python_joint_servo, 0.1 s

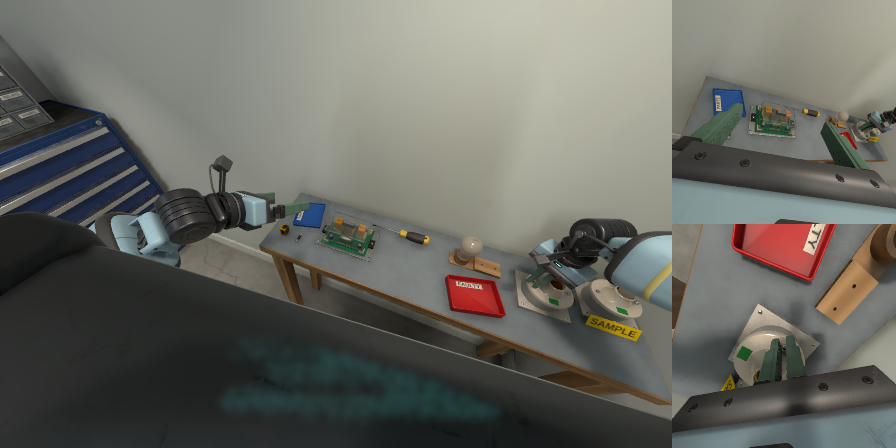R joints 77 47 -91 62 -94 71 -115, 521 -427 64, -1 0 -100, 76 65 -1, 8. L joints 8 56 -8 140 38 -52 -136, 419 246 280, 80 -39 -44, -30 -91 27, 110. Torso joints 520. Base. Camera 82 22 641, 63 19 -75, 29 -96 0
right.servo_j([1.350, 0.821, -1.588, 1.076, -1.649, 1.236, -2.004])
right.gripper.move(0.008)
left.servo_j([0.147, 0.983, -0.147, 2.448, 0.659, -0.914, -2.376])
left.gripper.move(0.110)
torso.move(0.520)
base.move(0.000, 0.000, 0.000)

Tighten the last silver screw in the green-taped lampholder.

right.servo_j([1.354, 0.816, -1.591, 1.072, -1.652, 1.236, -1.591])
right.gripper.move(0.000)
left.servo_j([0.147, 0.983, -0.146, 2.449, 0.659, -0.914, -2.376])
